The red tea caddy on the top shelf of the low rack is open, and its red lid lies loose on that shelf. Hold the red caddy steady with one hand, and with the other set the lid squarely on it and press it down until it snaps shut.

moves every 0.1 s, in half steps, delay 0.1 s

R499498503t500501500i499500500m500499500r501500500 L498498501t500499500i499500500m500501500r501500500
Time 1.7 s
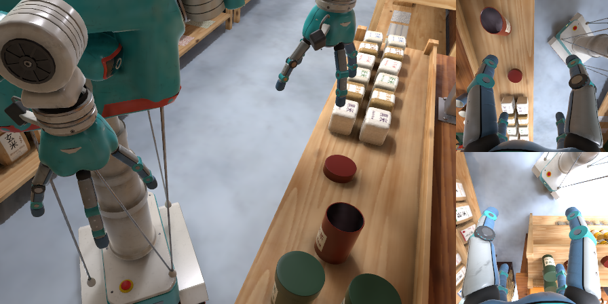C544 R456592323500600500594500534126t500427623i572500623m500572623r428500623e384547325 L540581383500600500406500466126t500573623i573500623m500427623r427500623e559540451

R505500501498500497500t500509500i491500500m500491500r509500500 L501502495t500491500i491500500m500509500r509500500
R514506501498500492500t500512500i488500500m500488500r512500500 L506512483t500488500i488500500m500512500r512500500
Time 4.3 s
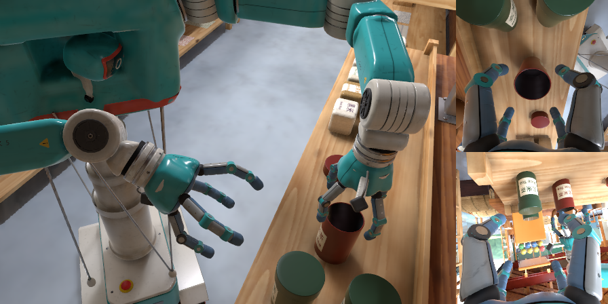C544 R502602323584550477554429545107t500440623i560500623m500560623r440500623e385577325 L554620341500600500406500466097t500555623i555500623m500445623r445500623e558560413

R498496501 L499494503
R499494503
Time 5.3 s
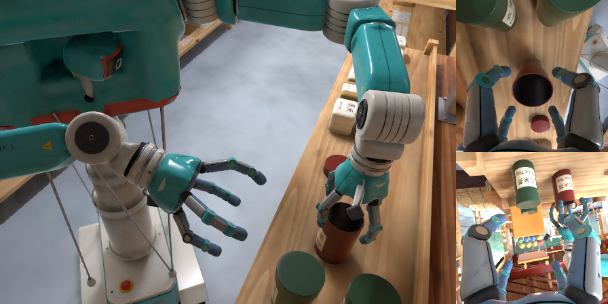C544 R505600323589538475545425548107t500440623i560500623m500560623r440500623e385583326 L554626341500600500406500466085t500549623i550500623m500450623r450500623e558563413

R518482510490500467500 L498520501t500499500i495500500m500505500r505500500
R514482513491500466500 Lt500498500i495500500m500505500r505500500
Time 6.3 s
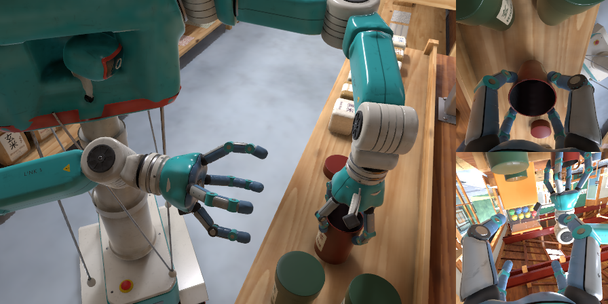C544 R509594326596500474515419556107t500440623i560500623m500560623r440500623e386607338 L554629341500600500406500466065t500540623i539500623m500461623r461500623e558564412

Lt500486497i478500494m500522494r522500494
Lt500477492i465500486m500535486r535500486
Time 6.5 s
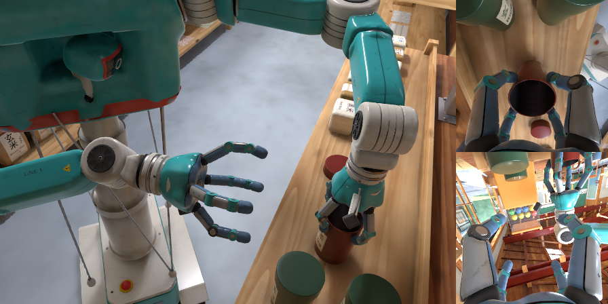C544 R509594326596500474515419556107t500440623i560500623m500560623r440500623e386607338 L554629341500600500406500466063t500539623i537500623m500462623r462500623e558564412

Lt500473490i462500482m500538482r538500482
Lm500537483r538500483
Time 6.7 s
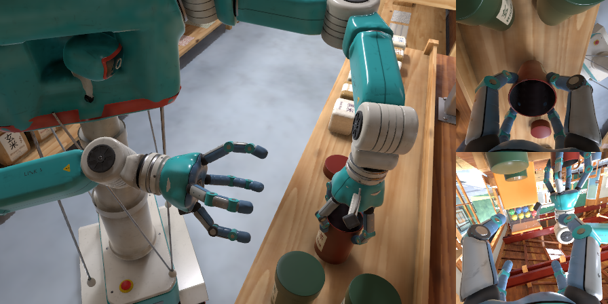C544 R509594326596500474515419556107t500440623i560500623m500560623r440500623e386607338 L554629341500600500406500466061t500538623i537500623m500463623r463500623e558564412

R500496504 Li463500483
hold
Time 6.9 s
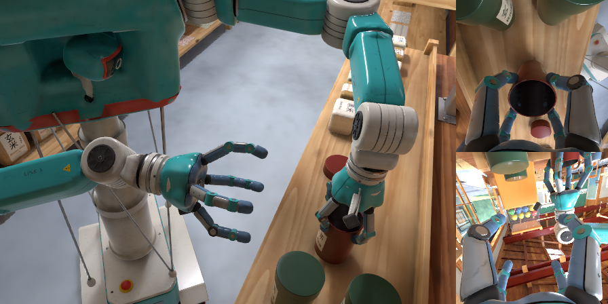C544 R509594327596500474515419556107t500440623i560500623m500560623r440500623e386607338 L554629341500600500406500466061t500538623i536500623m500463623r463500623e558564412

hold
hold
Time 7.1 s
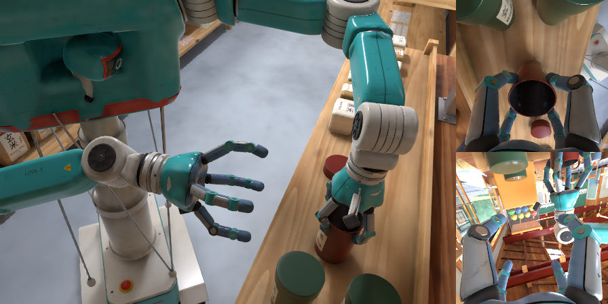C544 R509594327596500474515419556107t500440623i560500623m500560623r440500623e386607338 L554629341500600500406500466061t500538623i536500623m500463623r463500623e558564412

Re499492494
Re496476481
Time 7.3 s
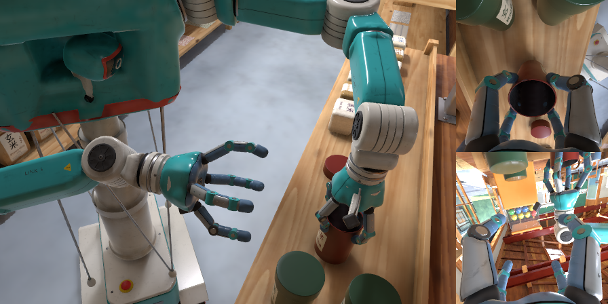C544 R509594327596500474515418556107t500440623i560500623m500560623r440500623e386607337 L554629341500600500406500466061t500538623i536500623m500463623r463500623e558564412

R498496501e496462473
Re497454471
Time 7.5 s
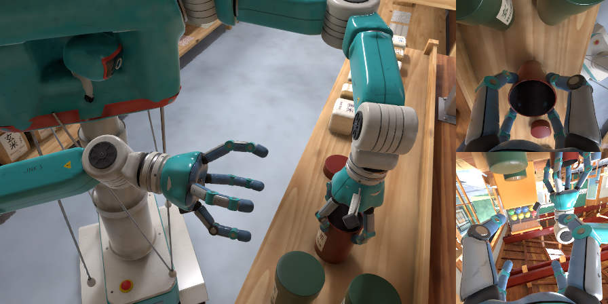C544 R509594327596500474515419556107t500440623i560500623m500560623r440500623e385603334 L554629341500600500406500466061t500538623i536500623m500463623r463500623e558564412

R499496503499500498500e498450473
Re502448476
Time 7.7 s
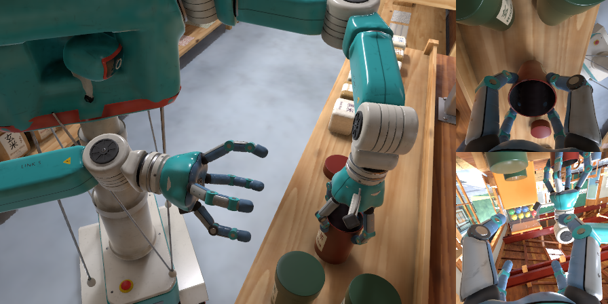C544 R509594327596499474515419556107t500440623i560500623m500560623r440500623e385597332 L554629341500600500406500466061t500538623i536500623m500463623r463500623e558564412

Re503448477
R500494500e505448481
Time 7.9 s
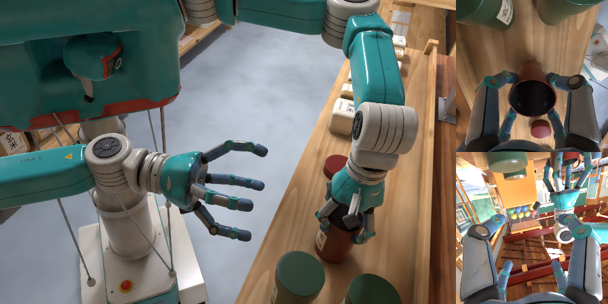C544 R509594327596499474515419556107t500440623i560500623m500560623r440500623e385592329 L554629341500600500406500466061t500538623i536500623m500463623r463500623e558564412

R499492503500500496500e503476494 L498492501
R499492505497500490500 L498486501
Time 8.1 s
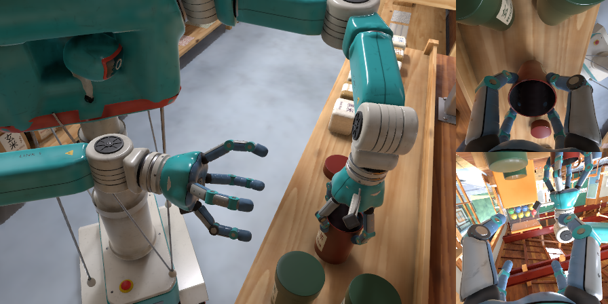C544 R509593327596498474514419556107t500440623i560500623m500560623r440500623e386588328 L554629341500600500406500466061t500538623i536500623m500463623r463500623e558564412

R496492509495500484500 L497484502
R495486512494500478500 L497484502
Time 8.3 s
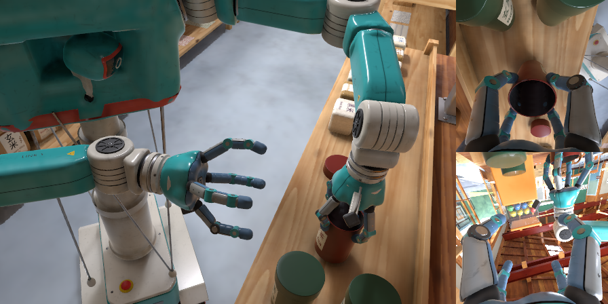C544 R508592327596492474509419558107t500440623i560500623m500560623r440500623e385593330 L554628341500600500406500466061t500538623i536500623m500463623r463500623e558564412

R493482516494500474500 L497480502
R488482519491500468500 L495478503
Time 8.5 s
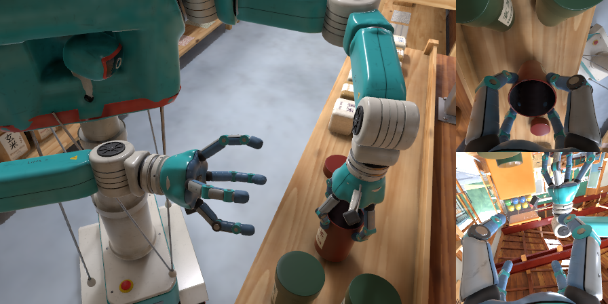C544 R508591329595482474502420560107t500440623i560500623m500560623r440500623e385600333 L553626341500600500406500466061t500538623i536500623m500463623r463500623e558563413

R483482519490500467500e497584555 L489476504
R479484519490500467500e499572554 L482474506
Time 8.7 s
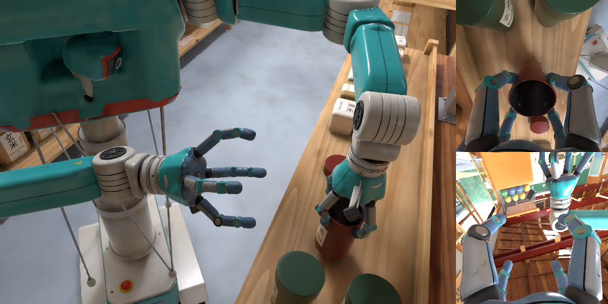C544 R507589330593473475494422562107t500440623i560500623m500560623r440500623e385605336 L553625341500600500406500466061t500538623i536500623m500463623r463500623e558562413

R475484521489500465500e500548539 L480472505
R473486525490500464500e500524521 L478472506
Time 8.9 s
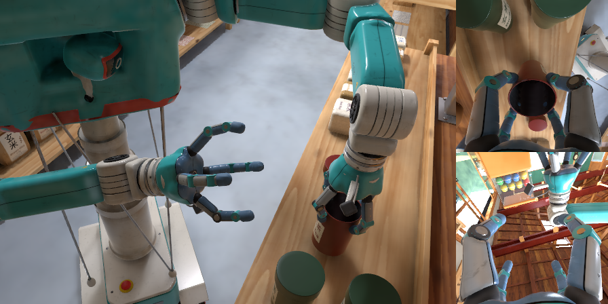C544 R505587332589461475485425564107t500440623i560500623m500560623r440500623e385613342 L551622341500600500406500466061t500538623i536500623m500463623r463500623e558561413

R470486527490500464500 L472468507i463499483r537499484
R465486527489500465500 L463464508
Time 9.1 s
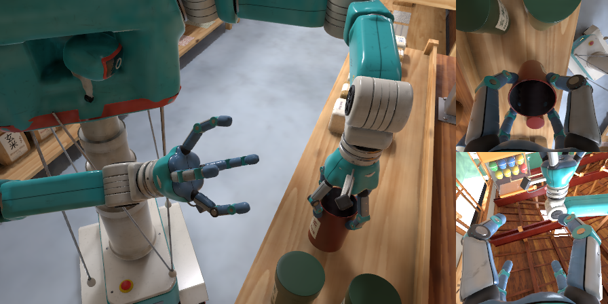C544 R501586334583449477475430567107t500440623i560500623m500560623r440500623e385616344 L548619342500600500406500466061t500538623i536500623m500463623r463500623e558560413

R462490527488500463500 L458462508i463499483r537499484
R459494529490498464500 L457462509i463499483r537499484
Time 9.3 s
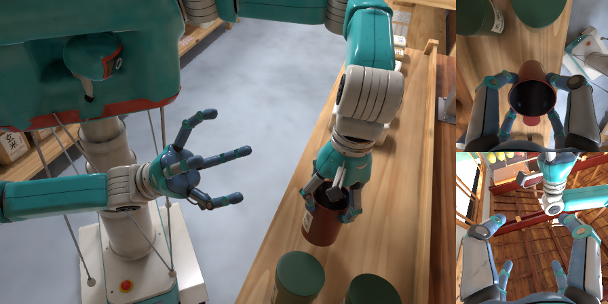C544 R496584338573435479465438570107t500440623i560500623m500560623r440500623e385616344 L543615343500600500406500467061t500538623i536500623m500463623r463500623e558558414

R457496530490498464500 L457460509i463499483r537499484
R453500527489500465500 L452458509i463499483r537499484
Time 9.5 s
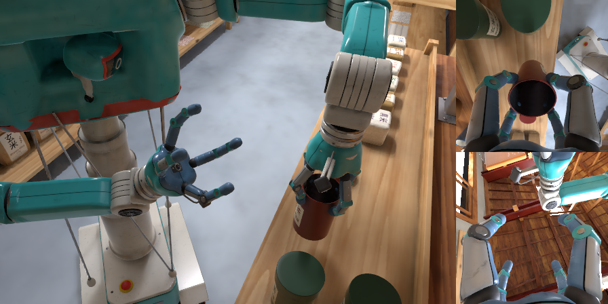C544 R492584341564425482456446572107t500440623i560500623m500560623r440500623e385617345 L538611344500600500406500466061t500538623i536500623m500463623r463500623e558556413

R450504529489500465500 L450456510i463499483r537499484
R448508530490500464500 L449454511i463499483r537499484
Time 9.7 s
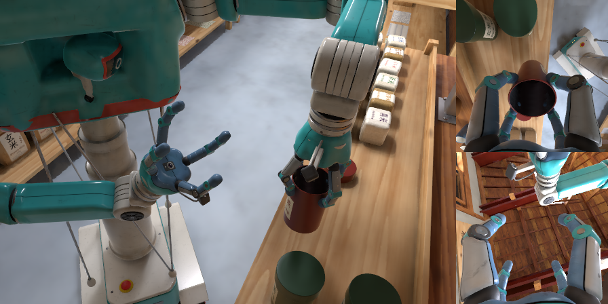C544 R486585344554417486450455574107t500440623i560500623m500560623r440500623e386618347 L533606345500600500406500466061t500538623i536500623m500463623r463500623e557554413

R446512531490500464500 L446452511i463498483r537498484
R445516532491500466500 L444452512i463498483r537498484
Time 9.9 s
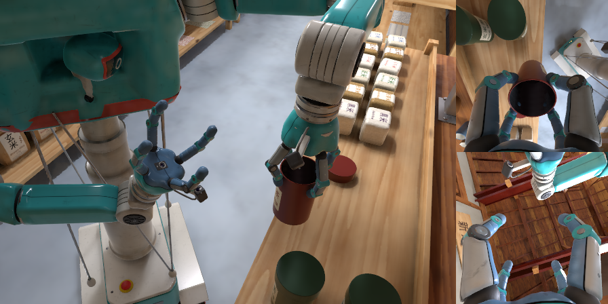C544 R480586347542410488445464575107t500440623i560500623m500560623r440500623e386619349 L528602346500600500406500466061t500538623i536500623m500463623r463500623e556552412

R443520529490500467500 L435444512i463498483r537498484
R442522532489500465500 L425434514i463498483r537498484e482466478
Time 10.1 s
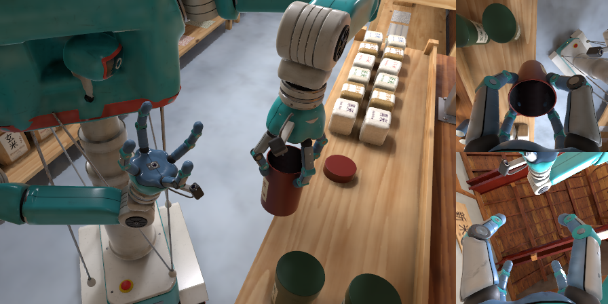C544 R474588350531405492441474576107t500440623i560500623m500560623r440500623e387621351 L521596347500600500406500466061t500538623i536500623m500463623r463500623e555550410

R444524531491500466500 L419430515i463498483r537498484e478460474
R447526529492500467500 L418432518i463498483r537498484
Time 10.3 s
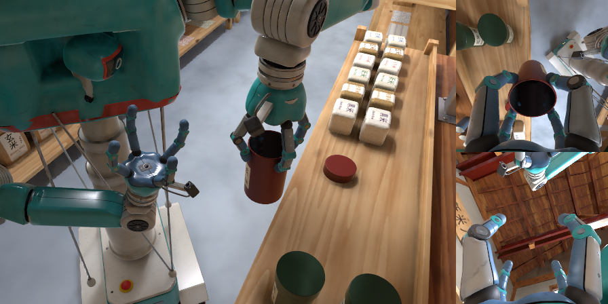C544 R467591353518402495438485577107t500440623i560500623m500560623r440500623e388623353 L512589348500600500406500466061t500538623i536500623m500463623r463500623e553545407

R454524525492500475500e507516528 L420432517i463498483r537498484
R463520519492500479500e505514525 L419432515i463498483r537498484
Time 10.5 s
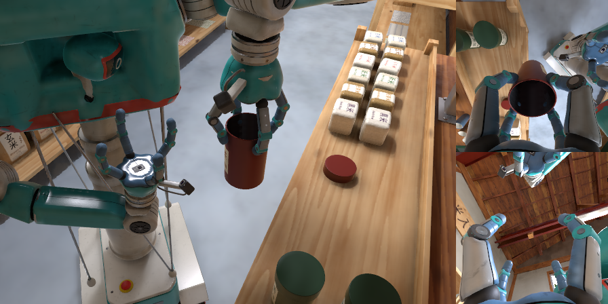C544 R462594356509400498437493577107t500440623i560500623m500560623r440500623e388624356 L504582350500600500406500466061t500538623i536500623m500463623r463500623e550542404

R473516513495500484500 L414434515i463498483r537498484
R483510510498500489500 L411444518i463498483r537498484
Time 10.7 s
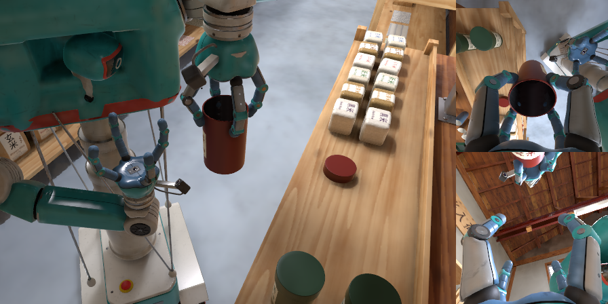C544 R459596357502400500437498577107t500440623i560500623m500560623r440500623e389625358 L494575351500600500406500466061t500538623i536500623m500463623r463500623e546537400

R490504506499500494500 L407454520i463498483r537498484
L403466520i463498483r537498484
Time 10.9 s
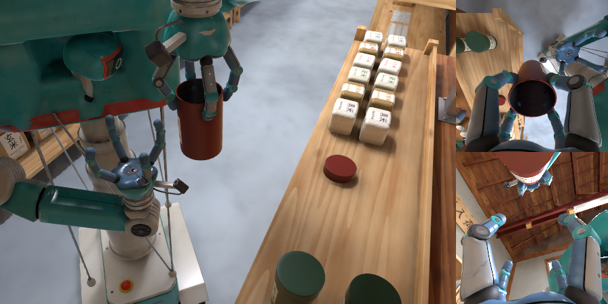C544 R458597358500400500437500577107t500440623i560500623m500560623r440500623e389625359 L485570353500600500406500466061t500538623i536500623m500463623r463500623e541534395

L400480519i463498483r537498484
L400494519i463498483r537498484
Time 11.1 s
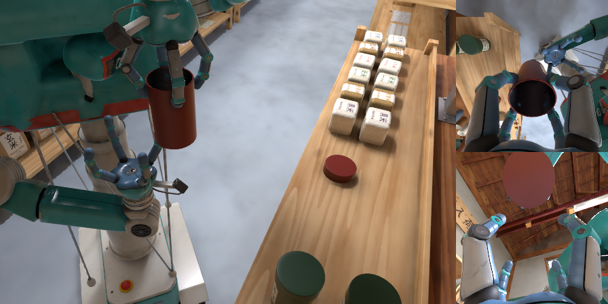C544 R457597358499400500437501577107t500440623i560500623m500560623r440500623e389625359 L477568355500600500406500466061t500538623i536500623m500463623r463500623e538532393

L412518517i463498483r537498484
L429540514i463498483r537498484
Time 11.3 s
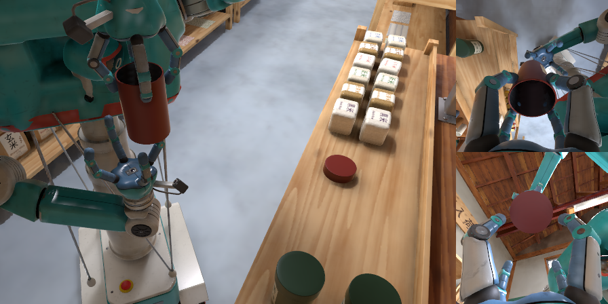C544 R457597358499400500437501577107t500440623i560500623m500560623r440500623e389625359 L464570357500600500406500466061t500538623i536500623m500463623r463500623e529530386

L455550510i463498483r537498484
L477550504i463498483r537498484
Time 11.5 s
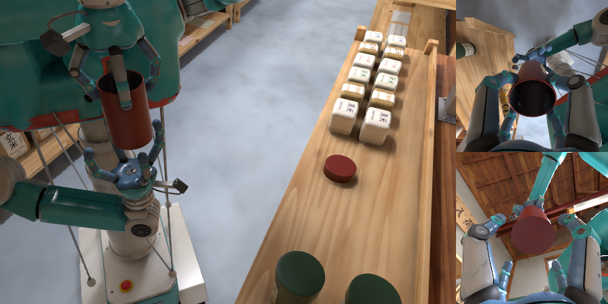C544 R458597358499400500437500577107t500440623i560500623m500560623r440500623e389625359 L459576358500600500406500466061t500538623i536500623m500463623r463500623e526532383

L492542502i463498483r537498484e500516493
L498530501i463498483r537498484
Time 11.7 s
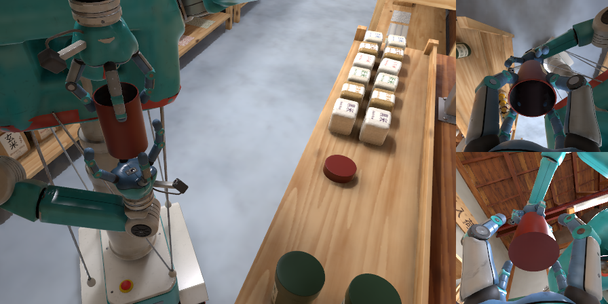C544 R458597358500400500437500577107t500440623i560500623m500560623r440500623e389625359 L458581358500600500406500466061t500538623i536500623m500463623r463500623e525534382

L499512503i463498483r537498484
Li463498483r537498484
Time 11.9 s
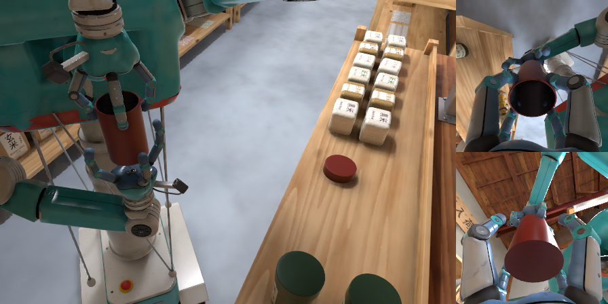C544 R458597358500400500437500578107t500440623i560500623m500560623r440500623e389625359 L458583358500600500406500466061t500538623i536500623m500463623r463500623e526535382

Li463498483r537497484
Li463497483r537497484
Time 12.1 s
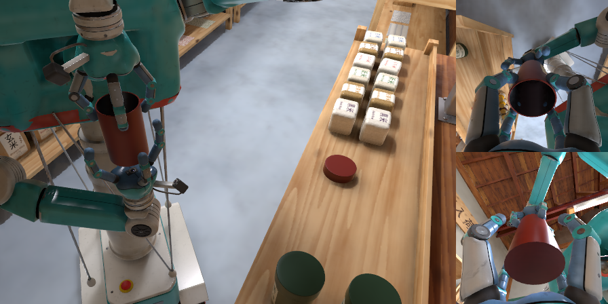C544 R458597358500400500437500578107t500440623i560500623m500560623r440500623e389625359 L458583358500600500406500466061t500538623i536500623m500463623r463500623e526535382

Li463497483r537497484
Li463497483r537497484
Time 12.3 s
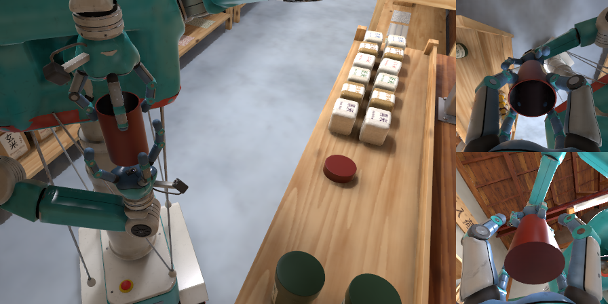C544 R458597358500400500437500578107t500440623i560500623m500560623r440500623e389625359 L458583358500600500406500466061t500538623i536500623m500463623r463500623e526535382

Li463497483r537497484
Li463497483r537497484
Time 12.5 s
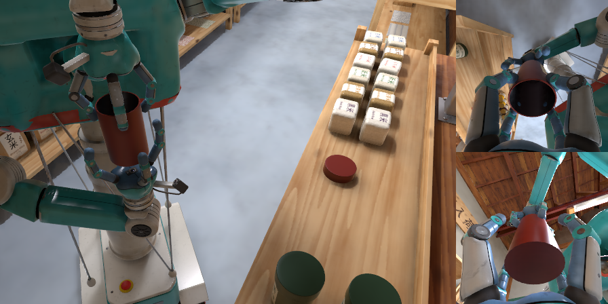C544 R458597358500400500437500578107t500440623i560500623m500560623r440500623e389625359 L458583358500600500406500466061t500538623i536500623m500463623r463500623e526535382

Rt500504500i496500500m500496500r504500500 Li463497483r537497484
R498496504t500505500i495500500m500495500r505500500 Li463497483r537497484
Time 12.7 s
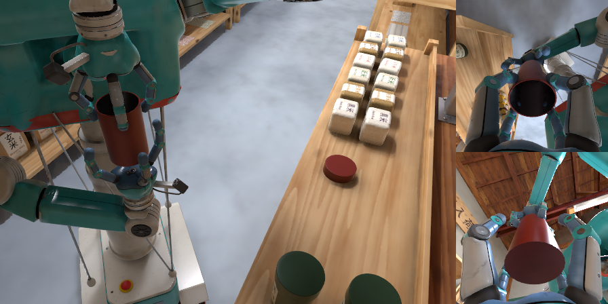C544 R458597358500400500437500578105t500441623i559500623m500559623r441500623e389625359 L458583358500600500406500466061t500538623i536500623m500463623r463500623e526535382

R494492506t500505500i495500500m500495500r505500500 Li463497483r537497484
Ri494500500m500494500r506500500 Li463497483r537497484
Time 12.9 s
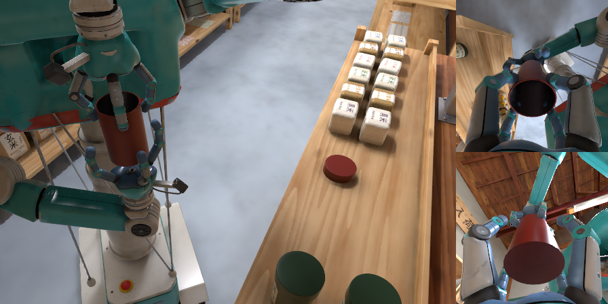C544 R457596358500400500437500578098t500444623i556500623m500556623r444500623e389625358 L458583358500600500406500466061t500538623i536500623m500463623r463500623e526535382

R498496504i494500500m500494500r506500500 Li463497483r537497484
Rt500502500i494500500m500494500r506500500 Li463497483r537497484
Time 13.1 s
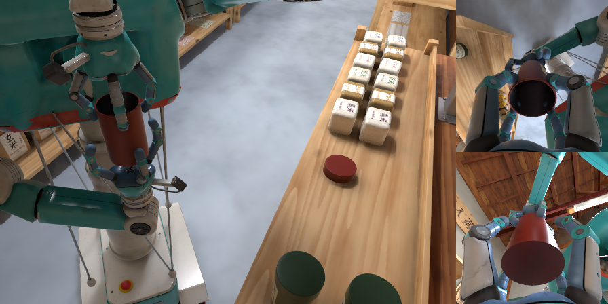C544 R457596359500400500437500578094t500446623i552500623m500552623r448500623e388626358 L458583358500600500406500466061t500538623i536500623m500463623r463500623e526535382

Rt500503500i494500500m500494500r506500500 Li463497483r537497484
Rt500503500i495500500m500495500r505500500 Li463497483r537497484
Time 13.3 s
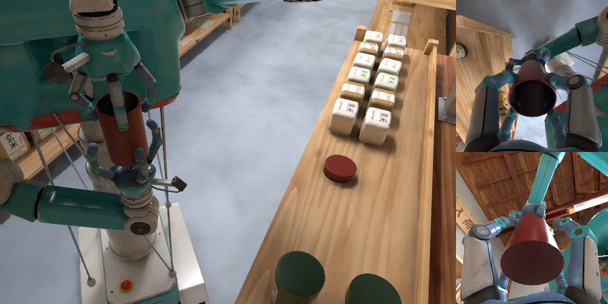C544 R457596359500400500437500577089t500447623i549500623m500549623r451500623e388626358 L458583358500600500406500466061t500538623i536500623m500463623r463500623e526535382

Rt500504500i495500500m500495500r505500500 Li463497483r537497484
Rt500504500i495500500m500495500r505500500 Li463497483r537497484
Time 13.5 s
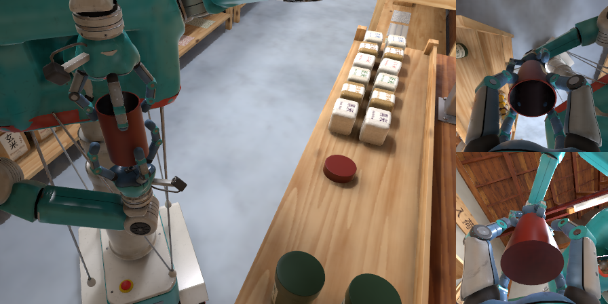C544 R457596359500400500437500577084t500449623i546500623m500546623r454500623e388626358 L458583358500600500406500466061t500538623i536500623m500463623r463500623e526535382

Rt500504500i495500500m500495500r505500500 Li463497483r537497484
Rt500504500i495500500m500495500r505500500 Li463497483r537497484
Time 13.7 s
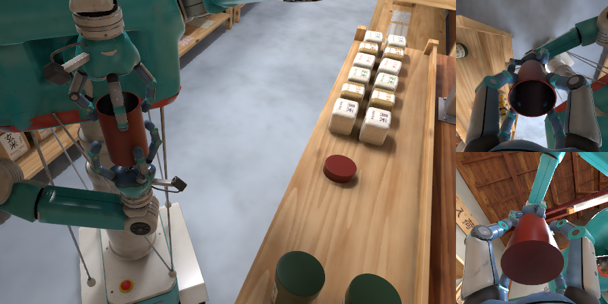C544 R457596359500400500437500578079t500452623i543500623m500543623r457500623e388626358 L458583358500600500406500466061t500538623i536500623m500463623r463500623e526535382

Rt500504500i495500500m500495500r505500500 Li463497483r537497484
Rt500505500i495500500m500495500r505500500 Li463497483r537497484
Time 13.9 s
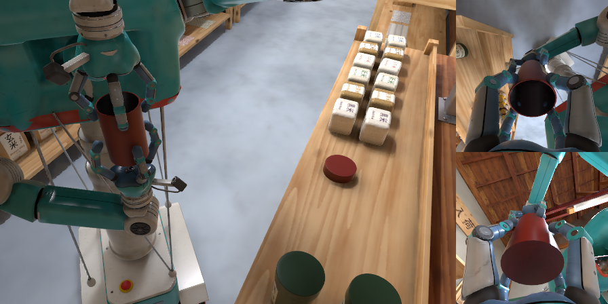C544 R457596359500400500437500578074t500454623i542500623m500541623r459500623e388626358 L458583358500600500406500466061t500538623i536500623m500463623r463500623e526535382

Rt500505500i501500500m500495500r505500500 Li463497483r537497484
Rt500505500i501500500m500495500r505500500 Li463497483r537497484
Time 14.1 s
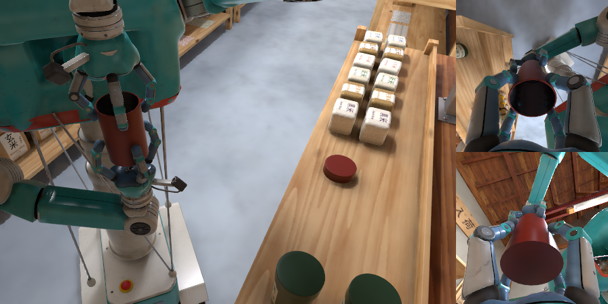C544 R457596359500400500437500577068t500457623i541500623m500538623r462500623e388626358 L458583358500600500406500466061t500538623i536500623m500463623r463500623e526535382

Rt500505500m500495500r505500500 Li463497483r537497484
Rt500501500i499500500m500499500r501500500 Li463497483r537497484
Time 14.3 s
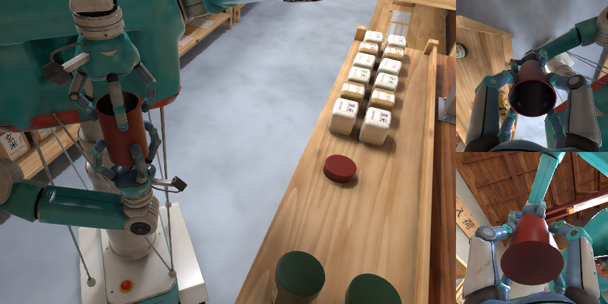C544 R457596359500400500437500578065t500459623i542500623m500537623r464500623e388626358 L458583358500600500406500466061t500538623i536500623m500463623r463500623e526535382

Rt500510498i485500497m500486496r514500496 Li463497483r537496484
Rt500520495i470500491m500472490r527500490 Li463497483r537496484
